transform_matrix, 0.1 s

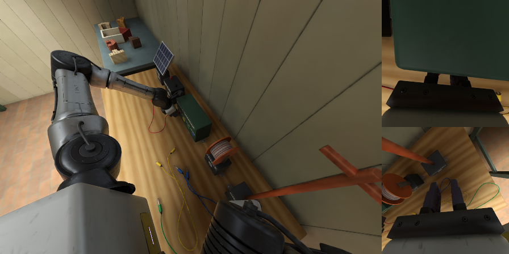R 296 -30 337, 43 -21 -88, -44 -90 0, 23. L 334 553 60, 40 0 -92, 0 -100 0, 23. Base. Head 63 57. Camera 192 62 679, 25 48 -84, 89 -45 0
right matrix: 0.790 -0.437 0.429 0.296 -0.386 -0.899 -0.206 -0.030 0.476 -0.003 -0.879 0.337; gripper: 0.023
left matrix: 0.919 -0.003 0.395 0.334 -0.002 -1.000 -0.002 0.553 0.395 0.001 -0.919 0.060; gripper: 0.023
base: 0.000 0.000 0.000
head: 1.099 1.000

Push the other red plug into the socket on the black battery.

right matrix: 0.790 -0.437 0.429 0.296 -0.386 -0.899 -0.206 -0.030 0.476 -0.003 -0.880 0.338
left matrix: 0.919 -0.003 0.395 0.329 -0.002 -1.000 -0.002 0.553 0.395 0.001 -0.919 0.073
